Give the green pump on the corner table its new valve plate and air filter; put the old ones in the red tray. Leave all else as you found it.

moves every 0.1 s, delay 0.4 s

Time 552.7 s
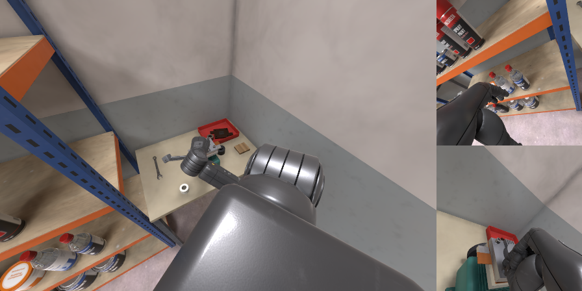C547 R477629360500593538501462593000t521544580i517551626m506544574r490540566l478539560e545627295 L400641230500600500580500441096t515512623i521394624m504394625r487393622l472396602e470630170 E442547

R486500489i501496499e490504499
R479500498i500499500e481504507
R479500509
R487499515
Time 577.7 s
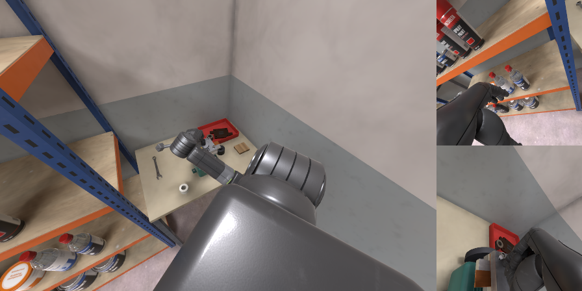C547 R469628369515595527492474596000t521544580i518547624m506544574r490540566l478539560e528626307 L400641231500600500580500441096t515512623i521394624m504394625r487393622l472396602e469630170 E442547

R504499512i499502501
R509499509i499502501
R511499506
R512499503
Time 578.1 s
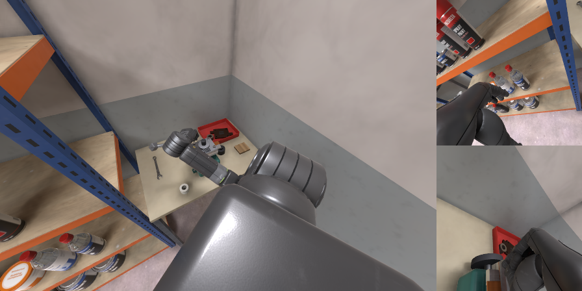C547 R464629374515595526492475596000t521544580i518546624m506544574r490540566l478539560e523625309 L400641230500600500580500441096t515512623i521394624m504394625r487393622l472396602e470630170 E442547

R514499498i500502501
R512499491
R508499487i500498499e510502495
R503499483e507502494
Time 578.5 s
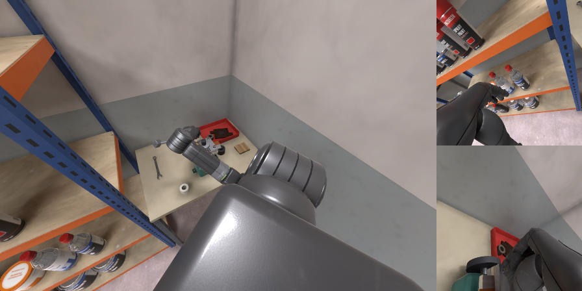C547 R468628376515595527492474596000t521544580i517549625m506544574r490540566l478539560e526625310 L400641230500600500580500441096t515512623i521394624m504394625r487393622l472396602e470630170 E442547

R497500482i500497499
R486500487i501496499
R478500495i501496499
R479499506i500498500
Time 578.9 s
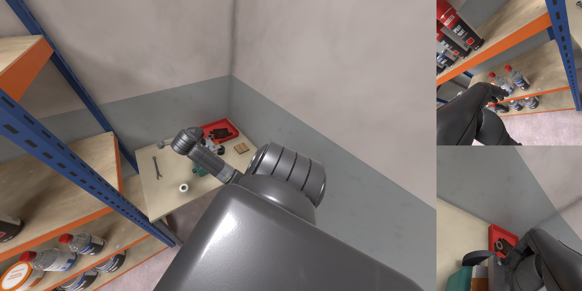C547 R470628372515595527492474596000t521544580i517551625m506544574r490540566l478539560e529625308 L400640230500600500580500441096t515512623i521394624m504394625r487393622l472396602e469630170 E442547

R487500513
R497500515
R504499512
R510499509
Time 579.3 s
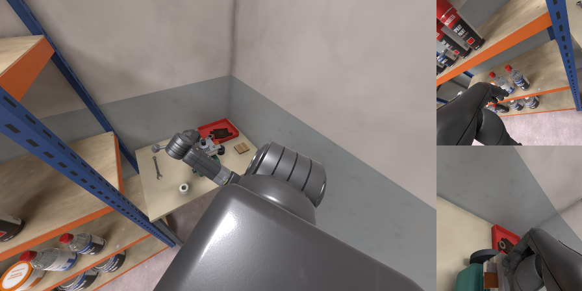C547 R464629371515595527492474596000t521544580i517547624m506544574r490540566l478539560e524626308 L400641231500600500580500441096t515512623i521394624m504394625r487393622l472396602e470630170 E442547

R511499507
R512499503
R514499498
R512500491i500501500
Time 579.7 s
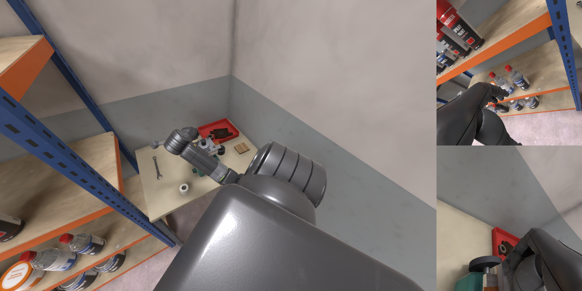C547 R465629375515595527491474596000t521544580i518545624m506544574r490540566l478539560e524625310 L400641230500600500580500441096t515512623i521394624m504394625r487393622l472396602e470630170 E442547

R509500487
R503500483
R498500481i501497499e503502494
R486499486i500499500
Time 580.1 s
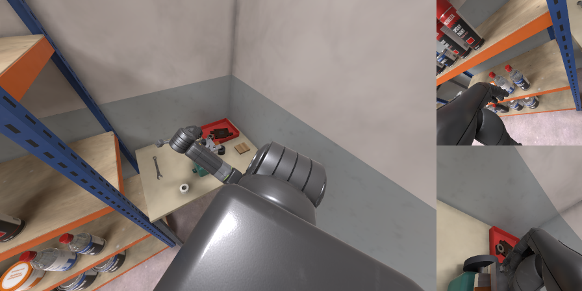C547 R469629375515595527492474596000t521544580i517551625m506544574r490540566l478539560e528625309 L400641230500600500580500441096t515512623i521394624m504394625r487393622l472396602e470630170 E442547

R479499495i500501500
R478499506
R486500513
R497500515
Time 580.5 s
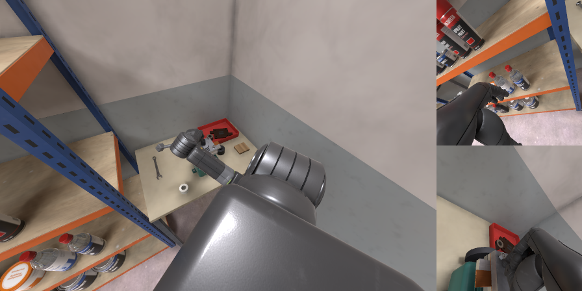C547 R468628369515595527492474596000t521544580i518546624m506544574r490540566l478539560e528626307 L400641231500600500580500441096t515512623i521394624m504394625r487393622l472396602e469630170 E442547

R505499513
R510499509
R511499507
R512500503i499502501
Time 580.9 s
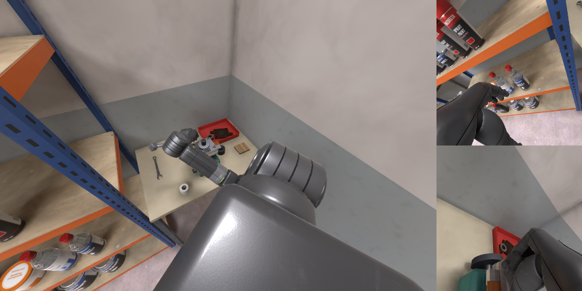C547 R464629374515595527492475596000t521544580i518545624m506544574r490540566l478539560e523625309 L400641230500600500580500441096t515512623i521394624m504394625r487393622l472396602e470630170 E442547

R514500498
R513500491i499503501
R509499488i500499500
R506499491
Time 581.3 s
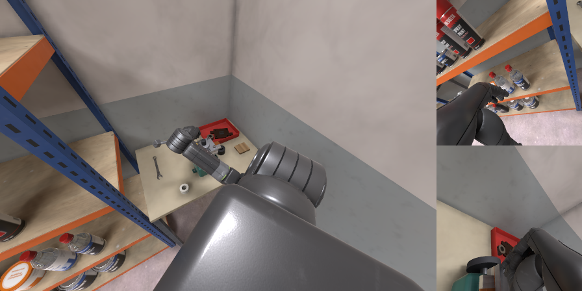C547 R467628376515595527491474596000t521544580i518547624m506544574r490540566l478539560e526625310 L401641230500600500580500441096t515512623i521394624m504394625r487393622l472396602e470630170 E442547

R504499497
R502499501
Ri500497499
hold
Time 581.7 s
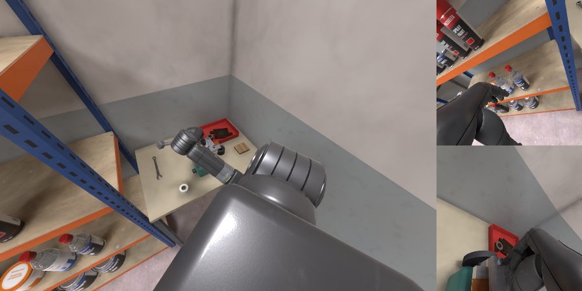C547 R471629373515595527492474596000t521544580i517551626m506544574r490540566l478539560e529626308 L400641230500600500580500441096t515512623i521394624m504394625r487393622l472396602e469630170 E442547

Ri500499500
hold
hold
R497500491e501501499
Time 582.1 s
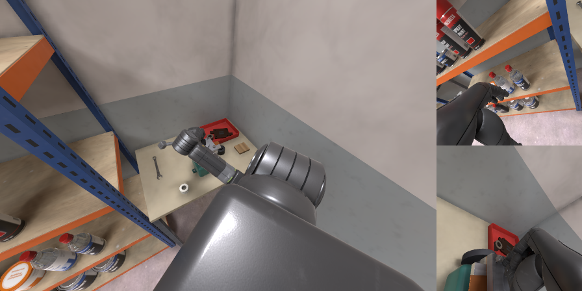C547 R471629374515595527492474596000t521544580i517548625m506544574r490540566l478539560e530625308 L400641230500600500580500441096t515512623i521394624m504394625r487393622l472396602e469630170 E442547

R493500484
R485500485
R478499494
R479499506
R486500513
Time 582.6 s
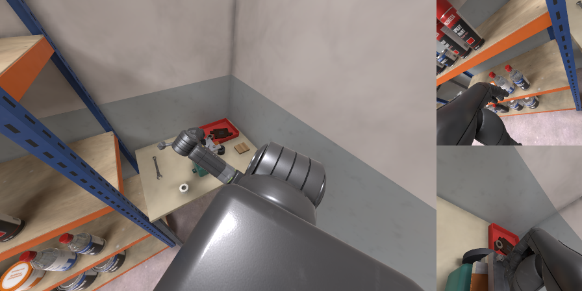C547 R470629370515595527492474596000t521544580i517547624m506544574r490540566l478539560e530626308 L400640230500600500580500441096t515512623i521394624m504394625r487393622l472396602e469630170 E442547

R496500515
R504499512
R510499510
R511499507
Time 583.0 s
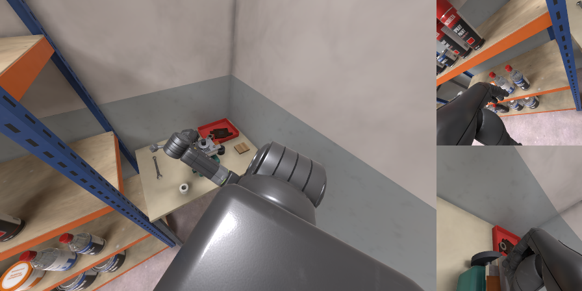C547 R464629372515595527492474596000t521544580i517547624m506544574r490540566l478539560e523625309 L400640231500600500580500441096t515512623i521394624m504394625r487393622l472396602e470630170 E442547

R512499502
R513499497
R511500491
R507500487
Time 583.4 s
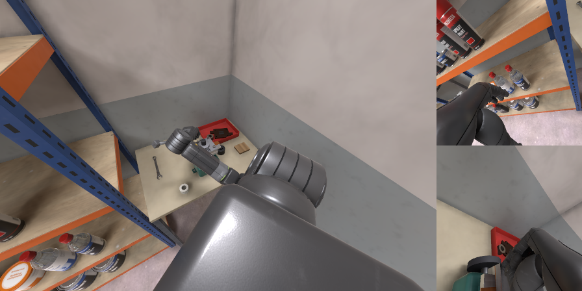C547 R466628375515595527491474596000t521544580i517547624m506544574r490540566l478539560e525625310 L400640230500600500580500441096t515512623i521394624m504394625r487393622l472396602e469630170 E442547

R503500483i501496499
R498499481i501495498
R487499486i501494498e493501498
R478499495i500498499e484499504
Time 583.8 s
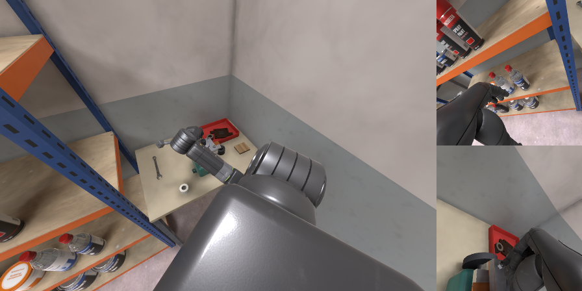C547 R470628373515595527492474596000t521544580i517552626m506544574r490540566l478539560e528625308 L400640230500600500580500441096t515512623i521394624m504394625r487393622l472396602e469630170 E442547

R479500507
R486501513i500502501
R497500515i500501500
R505499512i500501500
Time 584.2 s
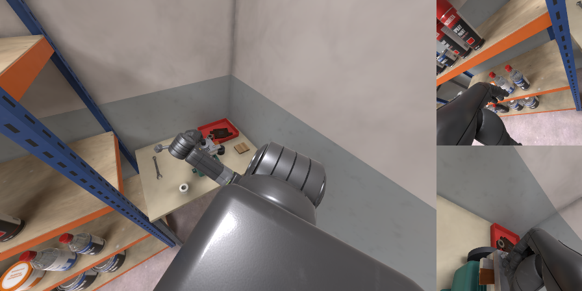C547 R467628369515595527492474596000t521544580i518546624m506544574r490540566l478539560e526626308 L400640231500600500580500441096t515512623i521394624m504394625r487393622l472396602e469630171 E442547

R510499509i500501500
R511499506
R512499503i499505502
R514499498
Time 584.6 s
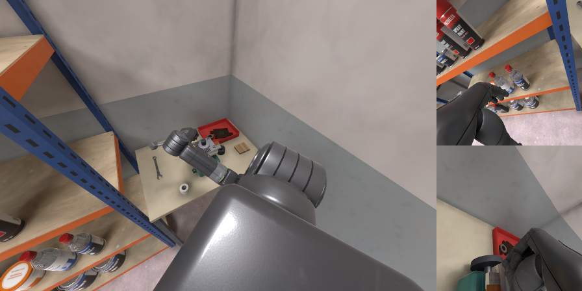C547 R465629374515595526492475596000t521544580i518547624m506544574r490540566l478539560e524625310 L400641230500600500580500441096t515512623i521394624m504394625r487393622l472396602e469630170 E442547

R511500492i499503501
R506500488i500499500
R502500485i500497499
R498499483
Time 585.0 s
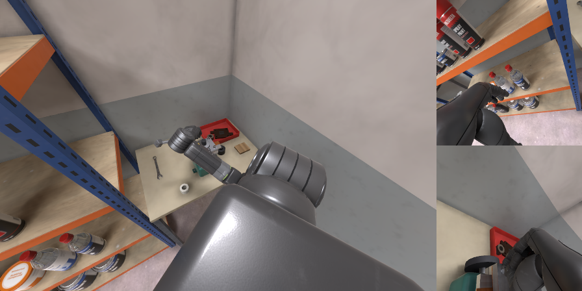C547 R469629375515595527492474596000t521544580i517553626m506544574r490540566l478539560e528625310 L400641230500600500580500441096t515512623i521394624m504394625r487393622l472396602e470630170 E442547

R487499487i501495498
R478499495i501493498
R479500507i500497499
R486500514i500499500
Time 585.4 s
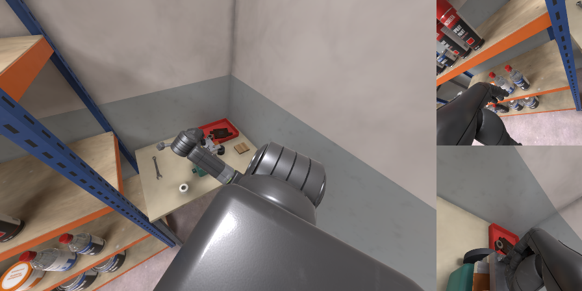C547 R470629370515595527492474596000t521544580i517551625m506544574r490540566l478539560e529626307 L400640230500600500580500441096t515512623i521394624m504394625r487393622l472396602e469630170 E442547

R497500515e498496510
R504499513
R510499509
R511499507
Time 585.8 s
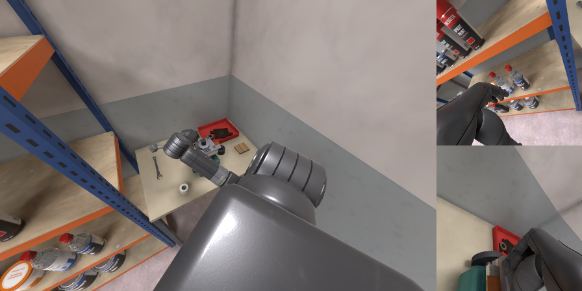C547 R464629371515595527492474596000t521544580i517546624m506544574r490540566l478539560e523626308 L400641231500600500580500441096t515512623i521394624m504394625r487393622l472396602e470630170 E442547

R512499502
R513499498
R511499491
R507500487
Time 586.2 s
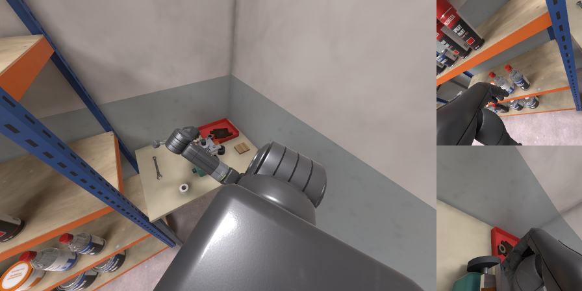C547 R466629375515595527491474596000t521544580i517548625m506544574r490540566l478539560e525625310 L400641230500600500580500441096t515512623i521394624m504394625r487393622l472396602e469630170 E442547

R503500483i501495498
R498500482
R487499486i501495498
R478499495i500501500
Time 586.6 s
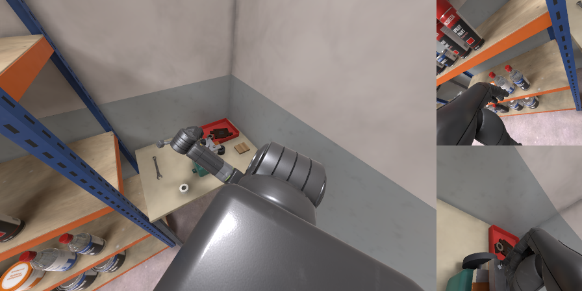C547 R470628374515595527492474596000t521544580i516552626m506544574r490540566l478539560e528625309 L400640230500600500580500441096t515512623i521394624m504394625r487393622l472396602e469630170 E442547

R478499506
R486500514i499504501
R497500515
R505499513i500502501
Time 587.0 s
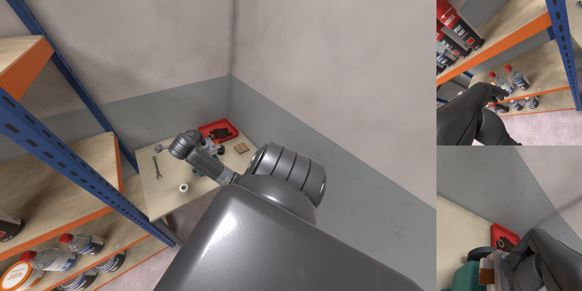C547 R467628369515595527492474596000t521544580i518545623m506544574r490540566l478539560e526626307 L400640231500600500580500441096t515512623i521394624m504394625r487393622l472396602e469630171 E442547

R510500509e511498505
R511499507
R512499502i499503501
R514500498
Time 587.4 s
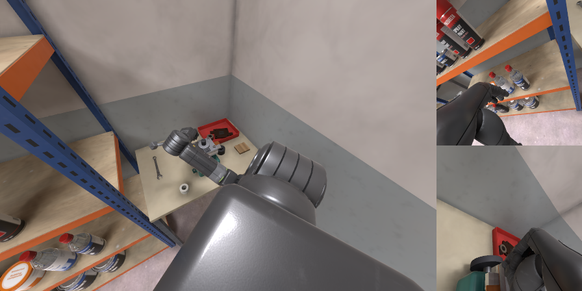C547 R465629374515595526492475596000t521544580i518546624m506544574r490540566l478539560e523625309 L400641230500600500580500441096t515512623i521394624m504394625r487393622l472396602e469630170 E442547

R512501492
R507500487
R502500483
R498500482i501495499
